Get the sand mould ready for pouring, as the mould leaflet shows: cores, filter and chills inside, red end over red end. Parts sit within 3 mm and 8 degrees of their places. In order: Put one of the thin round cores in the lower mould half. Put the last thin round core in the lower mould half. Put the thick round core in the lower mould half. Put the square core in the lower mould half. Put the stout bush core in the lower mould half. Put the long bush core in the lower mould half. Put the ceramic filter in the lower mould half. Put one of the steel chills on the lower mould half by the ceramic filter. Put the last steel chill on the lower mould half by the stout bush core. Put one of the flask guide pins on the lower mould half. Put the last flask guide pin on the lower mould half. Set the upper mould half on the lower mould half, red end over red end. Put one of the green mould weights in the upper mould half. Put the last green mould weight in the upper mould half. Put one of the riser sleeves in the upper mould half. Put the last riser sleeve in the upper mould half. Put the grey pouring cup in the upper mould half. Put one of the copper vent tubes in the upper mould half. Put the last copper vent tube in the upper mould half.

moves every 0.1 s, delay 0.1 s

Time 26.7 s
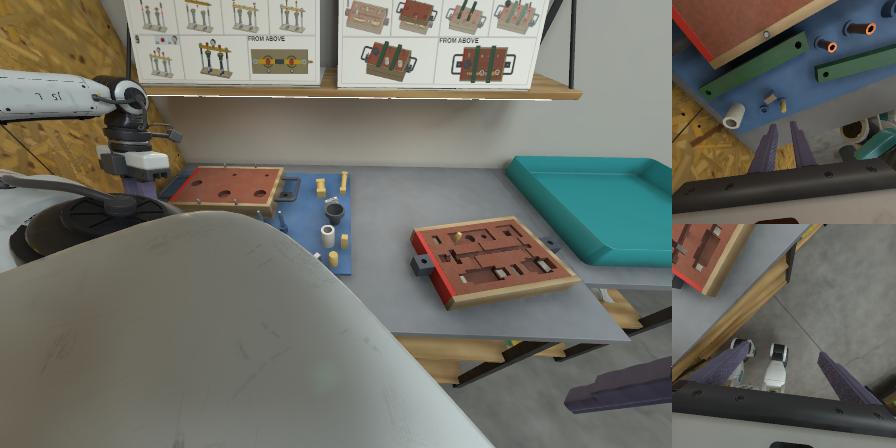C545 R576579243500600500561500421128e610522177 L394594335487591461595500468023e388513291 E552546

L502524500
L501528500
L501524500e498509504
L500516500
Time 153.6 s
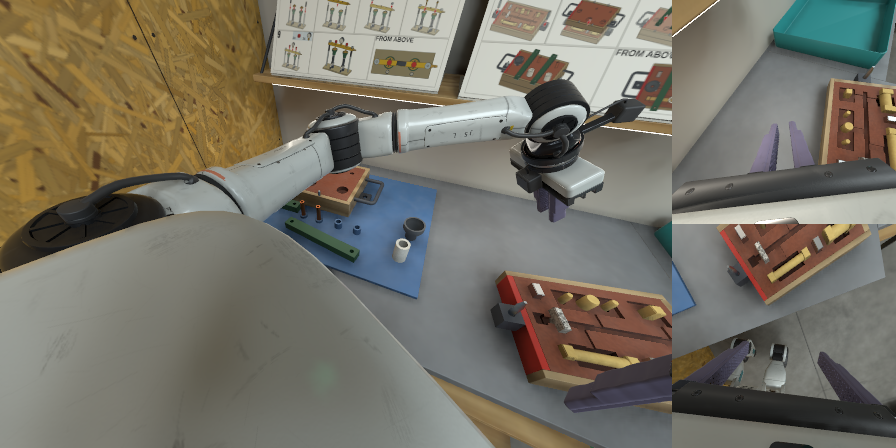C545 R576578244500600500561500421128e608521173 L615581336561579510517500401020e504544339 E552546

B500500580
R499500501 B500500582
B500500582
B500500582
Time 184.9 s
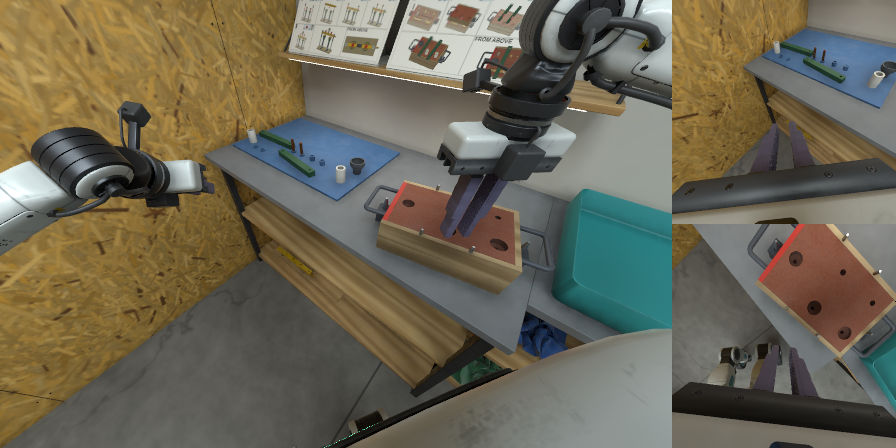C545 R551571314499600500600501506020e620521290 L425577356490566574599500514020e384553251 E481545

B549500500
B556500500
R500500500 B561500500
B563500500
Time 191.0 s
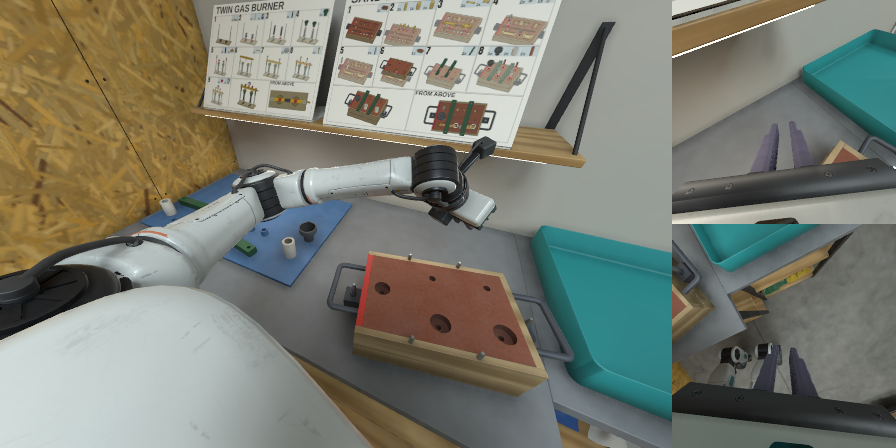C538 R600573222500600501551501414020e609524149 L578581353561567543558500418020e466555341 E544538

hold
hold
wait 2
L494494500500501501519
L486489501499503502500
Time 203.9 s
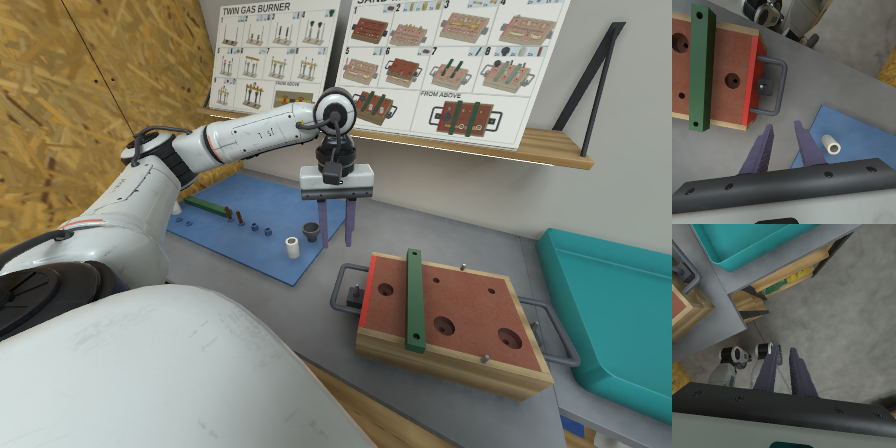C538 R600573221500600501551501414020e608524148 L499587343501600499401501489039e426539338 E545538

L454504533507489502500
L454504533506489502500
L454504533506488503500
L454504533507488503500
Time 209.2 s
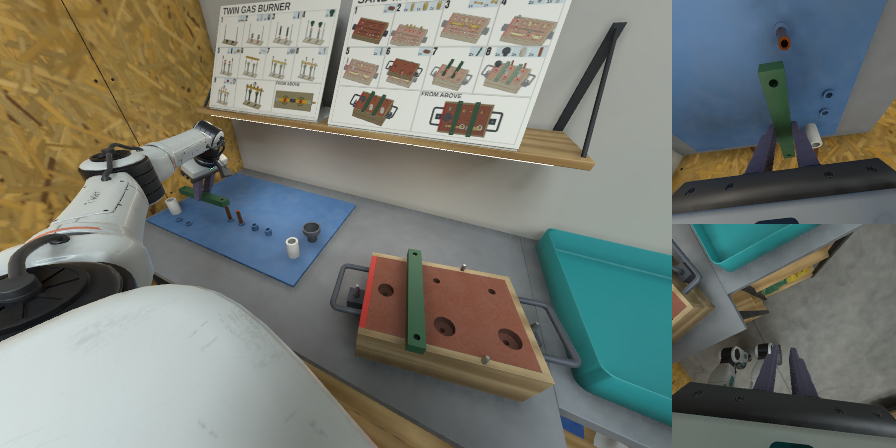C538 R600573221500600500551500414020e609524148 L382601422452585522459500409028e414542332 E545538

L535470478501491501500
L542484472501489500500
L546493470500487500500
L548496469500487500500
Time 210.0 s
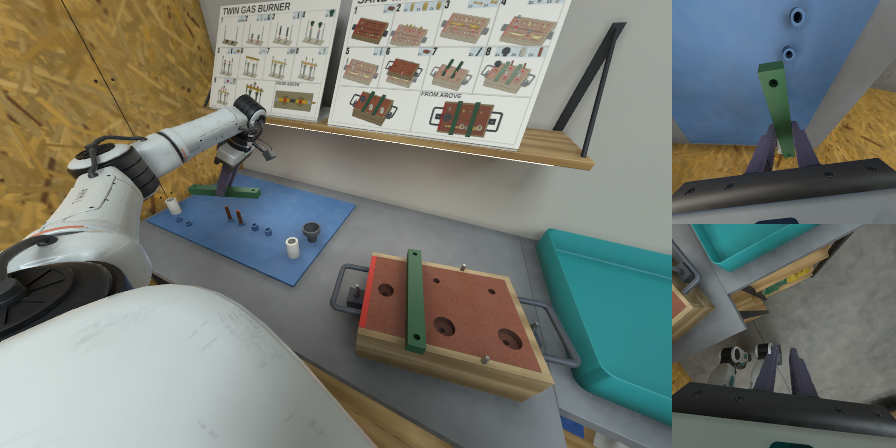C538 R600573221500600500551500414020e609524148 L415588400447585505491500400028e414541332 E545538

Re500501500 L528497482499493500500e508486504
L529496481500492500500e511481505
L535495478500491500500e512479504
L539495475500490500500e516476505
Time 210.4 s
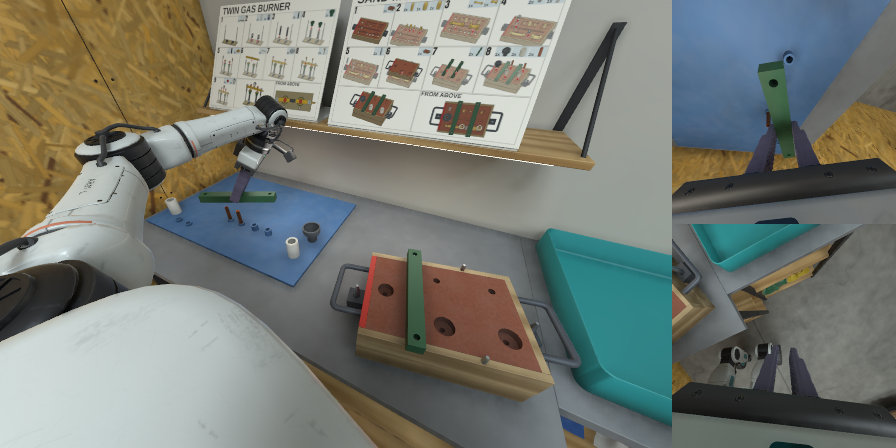C538 R600574221500600500551500414020e609524148 L428588392447585498503500400028e417536334 E545538

L543495472500489500500e520477506
L546494470500487500500e524480507
L548494469500487500500e526483507
L549495468500487500500e528485507
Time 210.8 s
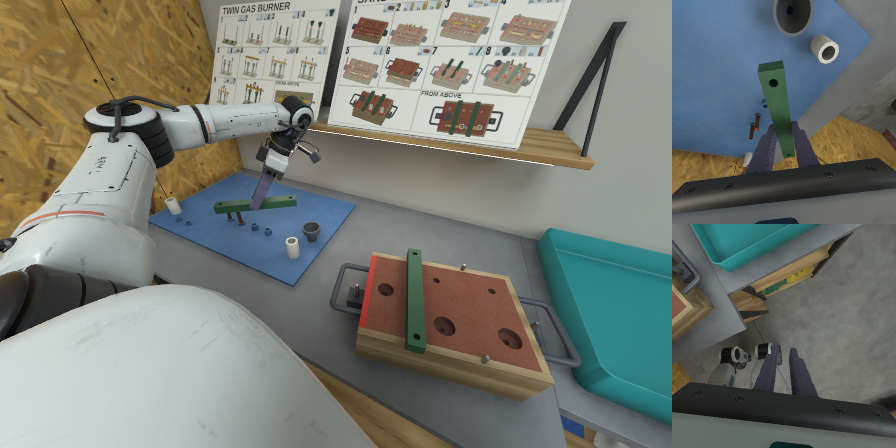C538 R600573221500600500551500414020e609524148 L446586380448585489520500402028e425526337 E545538

L549495468499488500500e528488506
L549495469499488500500e530491506
L549496469500487500500e530492505
L550496469500487500500
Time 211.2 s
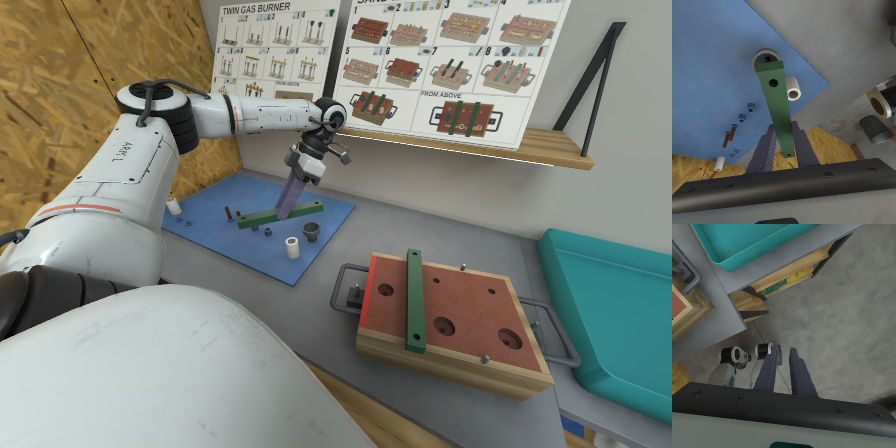C538 R600573221500600500551500414020e609524148 L466586367451585479539500408028e437521339 E545538

L550495469500487500500
L550496469499487500500
L550496468499488500500
L550496468500488500500
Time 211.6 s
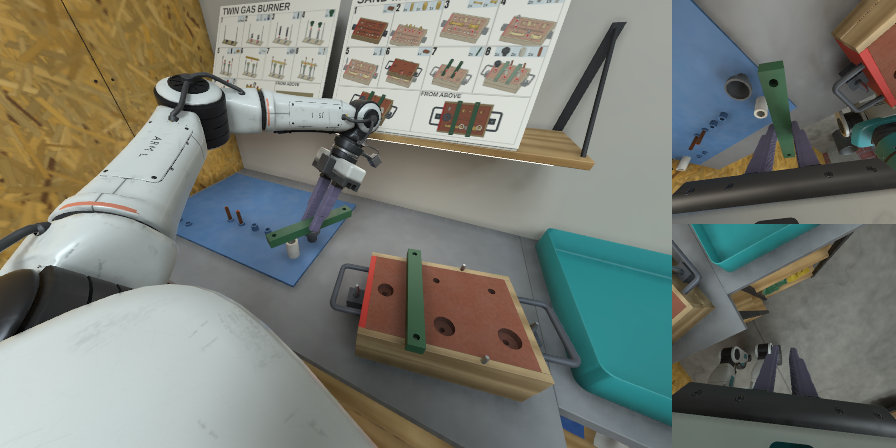C538 R600573221500600500551500414020e609524148 L487585354456585470557500418028e450520341 E545538

L550495469500487500500e531496497
L550495469500487499500e531496496
L550496469499487499500e531498495
L550496469499487499500e532501495
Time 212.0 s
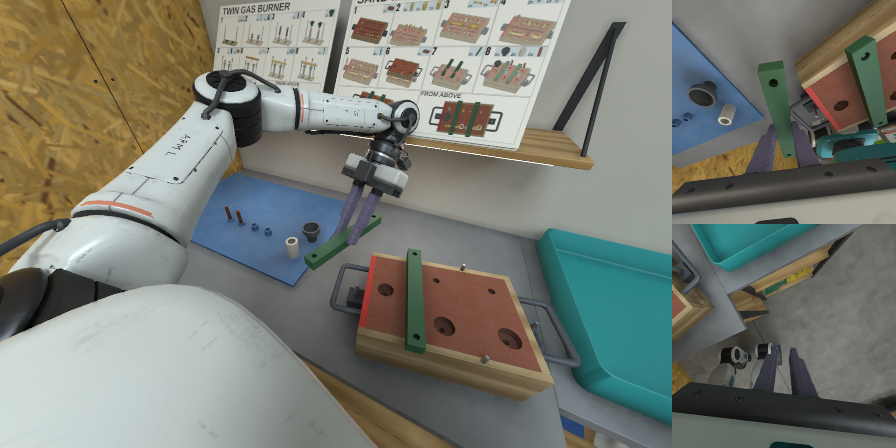C538 R600573221500600500551500414020e609524148 L508584341463585462572501430028e463518340 E545538

L550496469499487500500e532499492
L549495469500488500500
L549495469500488500500
L550495469500487499500
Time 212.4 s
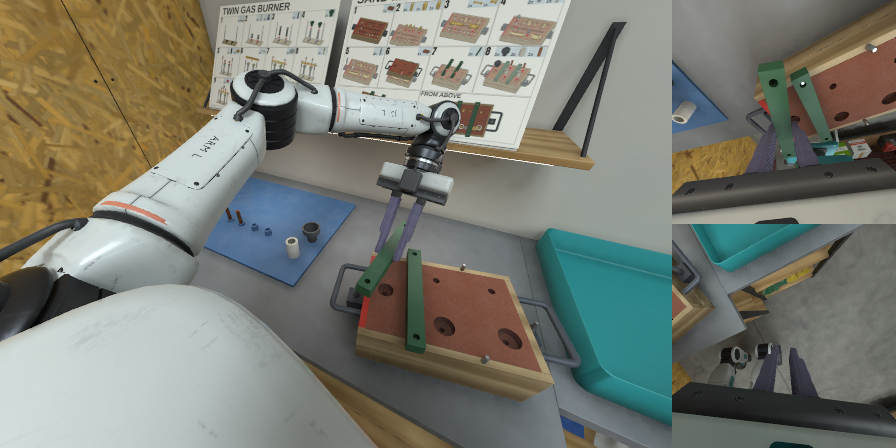C538 R600573221500600500551500414020e609524148 L529583328471585456584501446028e477518337 E545538

L549496470500487499500
L549496471499487499500
L547499472499488500500
L542503474500489500500
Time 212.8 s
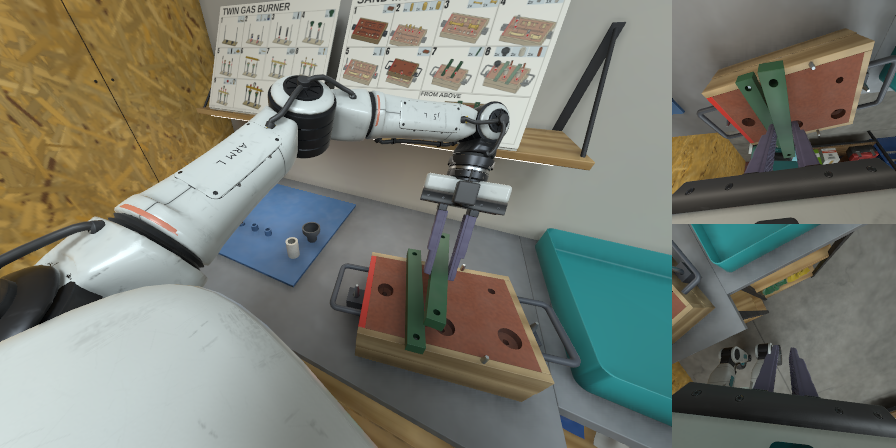C538 R600573221500600500551500414020e609524148 L551583315481585451593500464028e491520331 E545538

L529509482500492499500
L515512491
L505508498
hold
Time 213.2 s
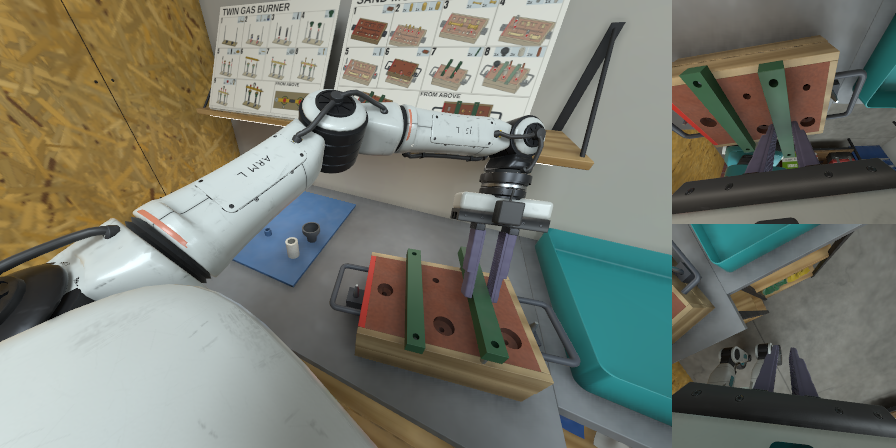C538 R600573221500600500551501414020e608524148 L564587307486585449597500475028e499523327 E545538

hold
hold
hold
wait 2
L499497500499499500500
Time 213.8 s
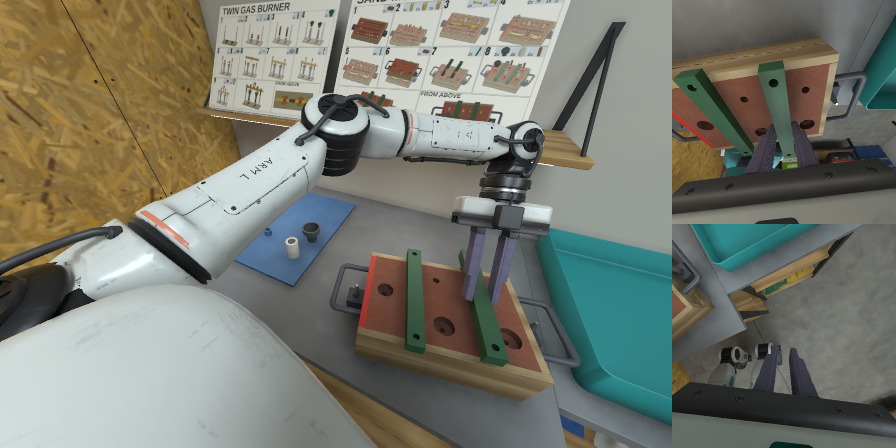C538 R600573221500600501551501414020e608524148 L564588307487585449597500474028e500524327 E545538

L498498499
L498499499
L499500499
L500502500
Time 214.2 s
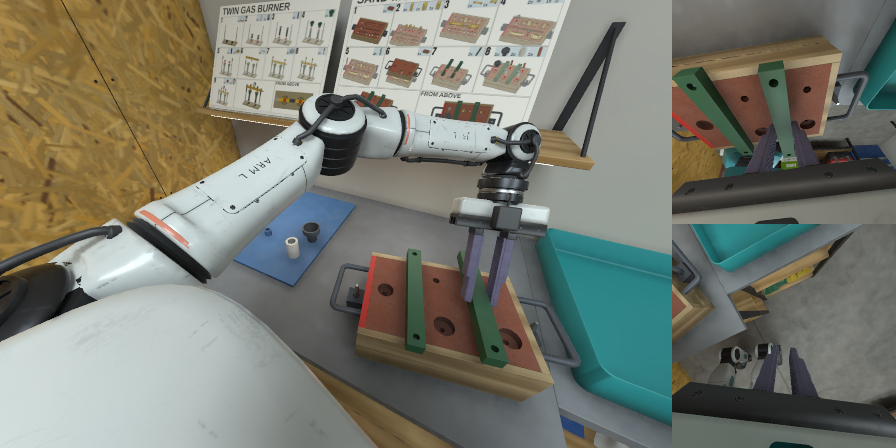C538 R600573221500600501551501414020e608524148 L564589306487585448597500475028e499524328 E545538

L500503500
L500502500
L499502500
L499502500
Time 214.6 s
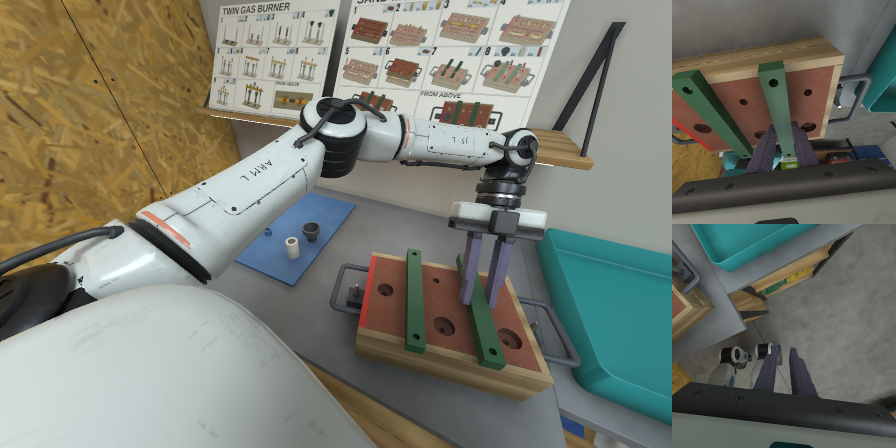C538 R600573221500600501551501414020e608524148 L564591306487585448597500475028e499525328 E545538

L499502500
L500502500
L500502501
L500501501
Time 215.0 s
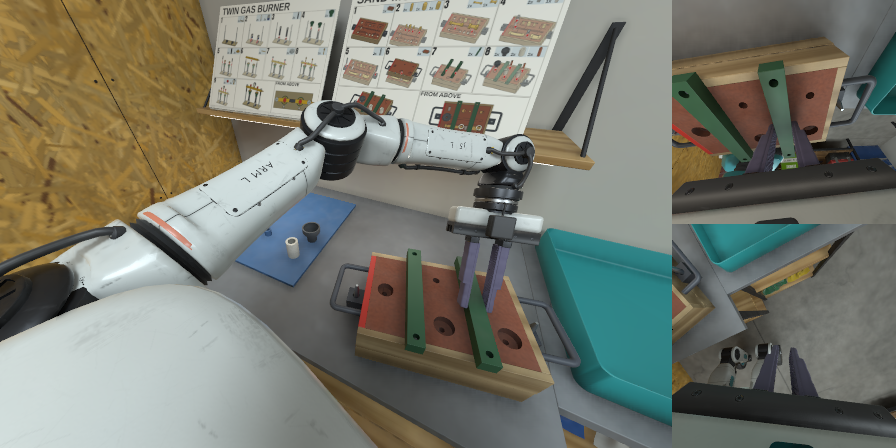C538 R600573221500600501551501414020e608524148 L563593306487585448597500475028e499526328 E545538

hold
L500498500
hold
hold
L500500499500500500510
L500500499500500500508
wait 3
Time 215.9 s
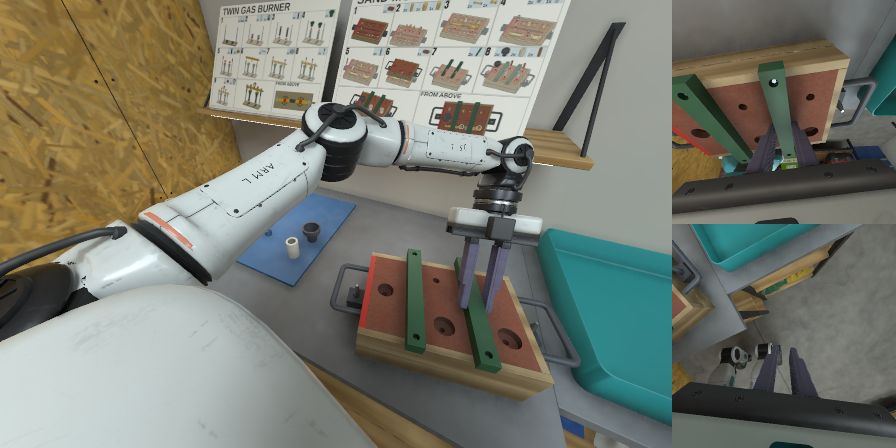C538 R600573221500600501551501414020e609524148 L564594307487585448597500475028e499526328 E545538

hold
hold
hold
L499497501
L499489501
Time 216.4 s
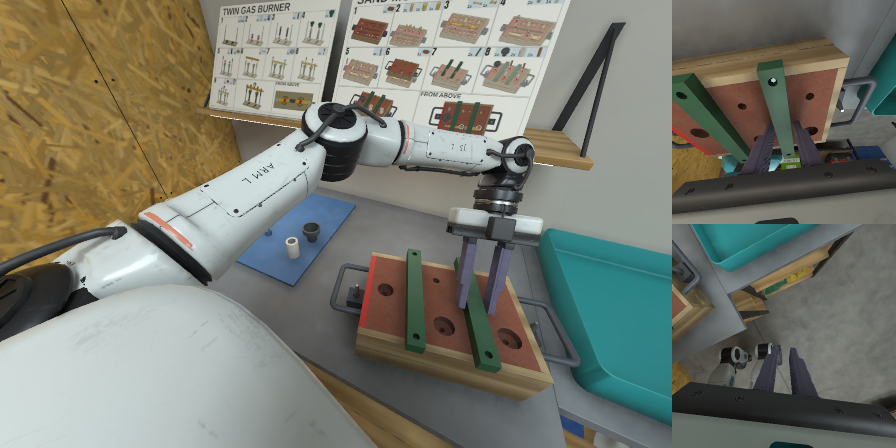C538 R600573221500600501551501414020e609524148 L564593306487585448597500475036e499526328 E545538

L497482501e498487499
L493479504502502500500
L483482511505504499500
L469488519509507497500
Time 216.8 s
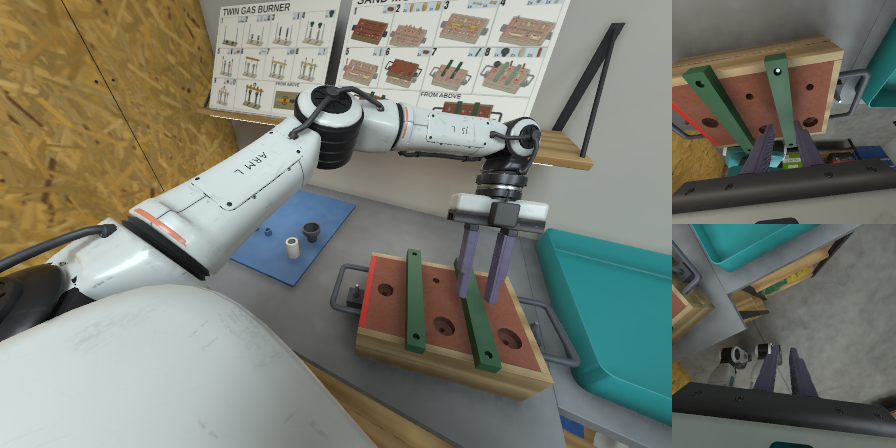C538 R600574221500600501551501414020e609524148 L561586308486586451596500473036e498522328 E545538

L458495526511510496509
L453499529512511496500
L453502530513511495500
L454503530513511494500
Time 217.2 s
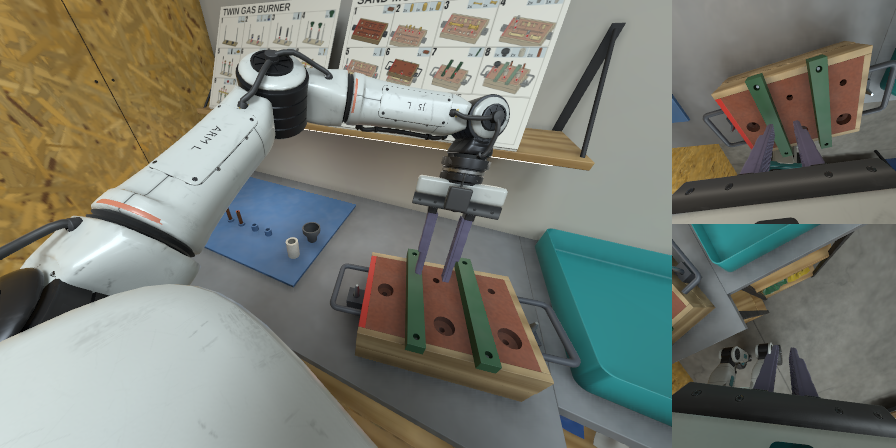C538 R600574221500600501551501414020e609525148 L543584319487594468592500460036e481513334 E545538

L454503529512511494500
L454504529512511494500e445496504
L454504529512511494500e443500501
L454503529511511493500e440507498
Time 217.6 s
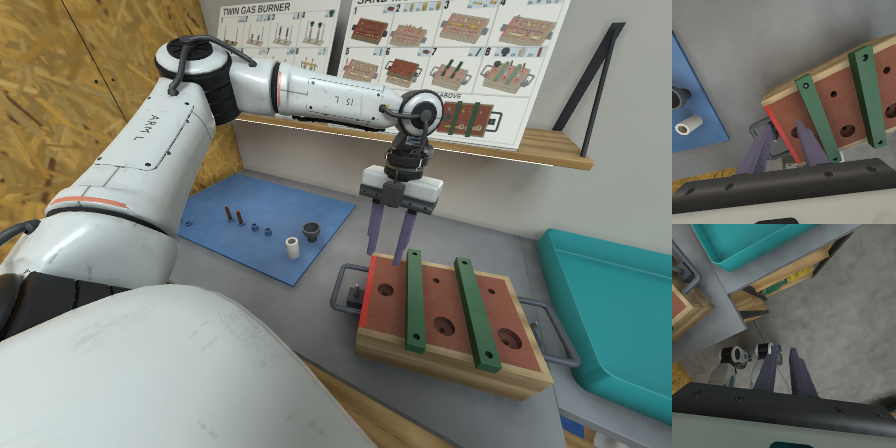C538 R600573221500600501551501414020e609525148 L523586332493599488584499445045e456510338 E545538

L455503530511511492500
L456503529511511492500
L456503528510511492500e437541488
L456503528510511491500e439549481
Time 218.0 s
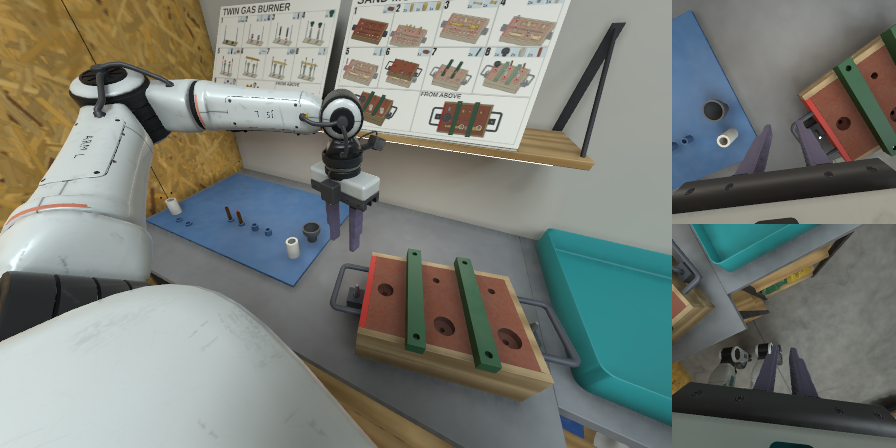C538 R600573221500600501551501414020e609525148 L503587345506600505573499432045e428517335 E545538

L455505529510511491500
L456505528509510490500
L458507526508510490500
L460512525507510491500e468550460
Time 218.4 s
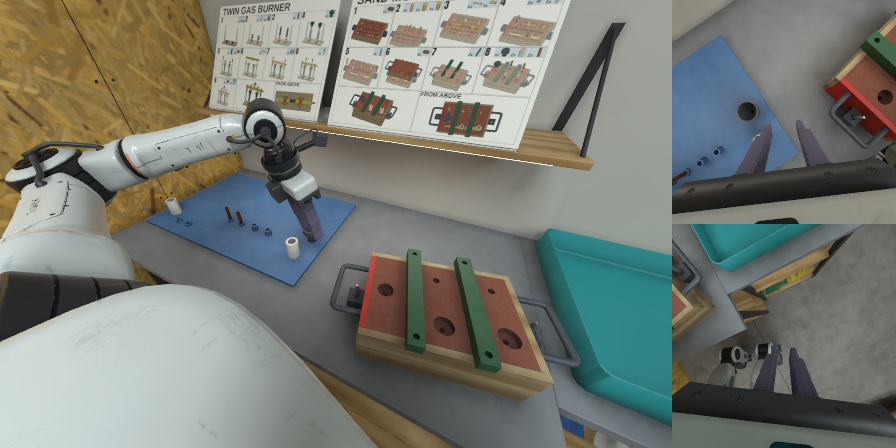C538 R600573221500600501551501414020e609525148 L484589357523596517561499420045e402540324 E545538

L467515520506508493500
L480516512504505495500
L491513506502502498500
L497507502
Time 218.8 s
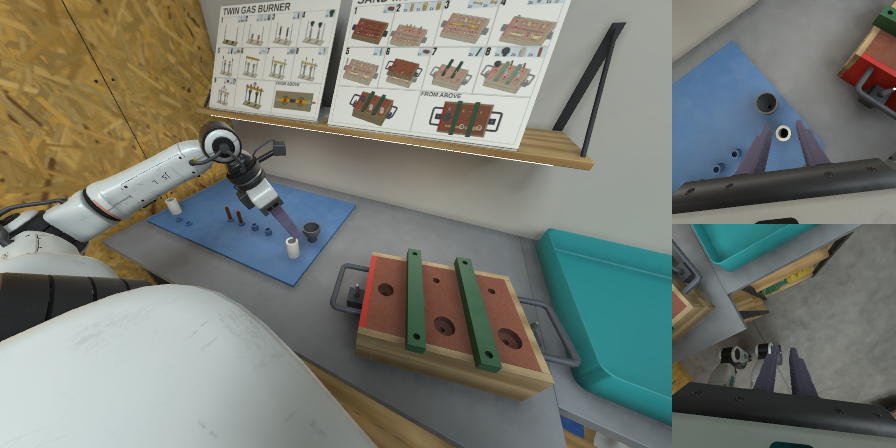C538 R600573221500600501551501414020e609524148 L472595364535591520552499414045e391557309 E545538

hold
L500500500
hold
hold
L500507500
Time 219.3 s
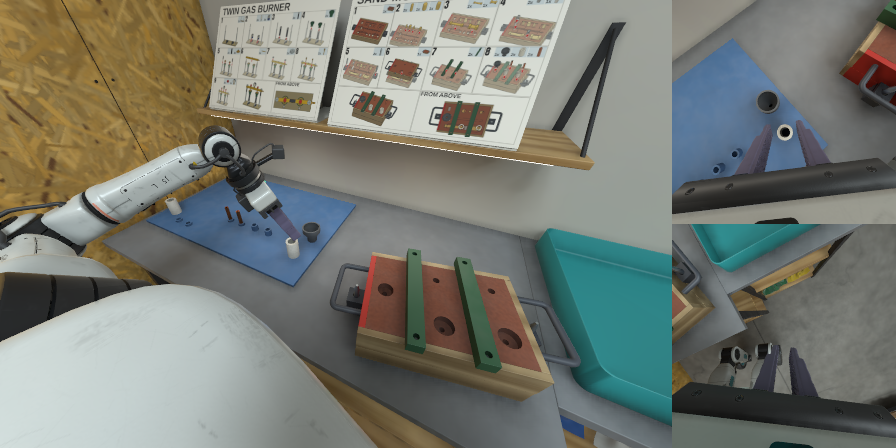C538 R600573221500600501551501414020e609524148 L472596364535591521552500415045e391557307 E545538

L499515500
L499522500
L499525500e498508493
L499521500e498507494
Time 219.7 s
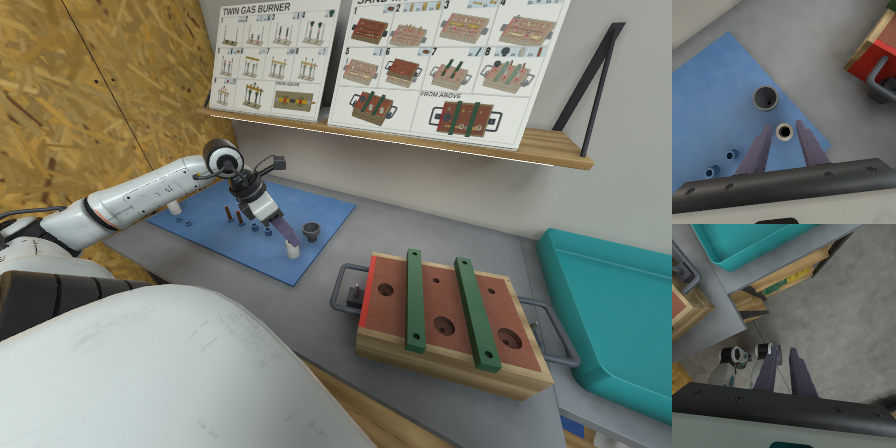C538 R600573221500600501551501414020e609524148 L472604364535592521552500414045e390558306 E545538

L500515500
L500508499
L500502500
hold
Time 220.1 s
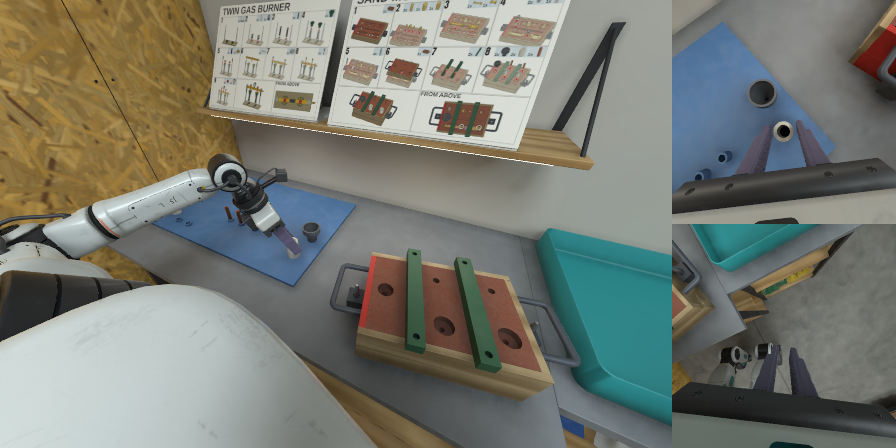C538 R600573221500600501551501414020e609524148 L471609364535591521552500415045e390559305 E545538

L500500500500500500460
L500500500500500500460
L500500500500500500460
L500500500500500500465
hold
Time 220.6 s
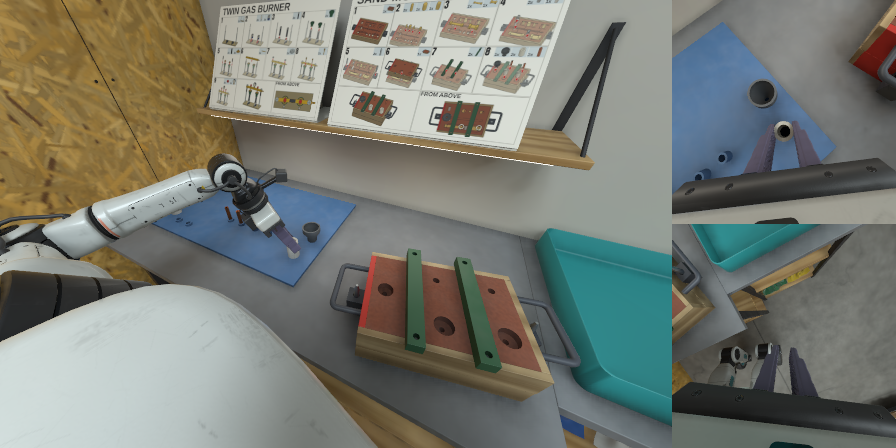C538 R600573221500600501551501414020e609524148 L471609364535591521552500415030e390560304 E545538

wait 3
L501491500
L503480498500501500500
L511471491500503500500
L520466483500506500500e507492514
